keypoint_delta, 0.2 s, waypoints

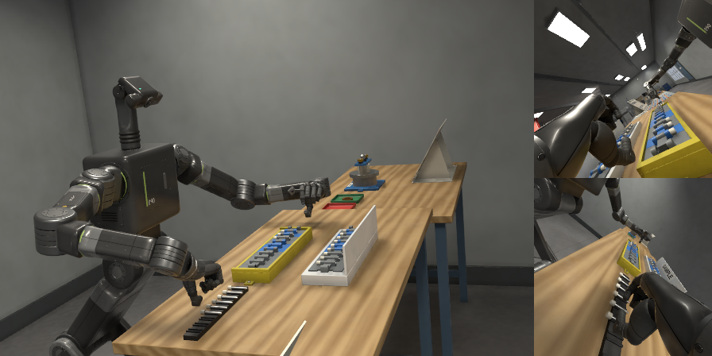R -209 530 1385, 10 96 25, 34 -27 90, 8, tips 18 30 106, 18 64 107, 7 43 74, -9 40 66, -21 39 60. L 75 477 1959, -22 57 -79, 16 82 55, 22, tips 17 -22 107, 17 -73 108, 7 -44 74, -10 -40 66, -21 -39 59. Base. Camera 580, -2 18 98, 99 11 0

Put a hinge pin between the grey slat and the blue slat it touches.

R498520499496501496499499504t500499500i500500500m500500499r500500500l500500500 L500500500499496497501504502t500500500i500500500m500501499r500500500l501500499 B500500500
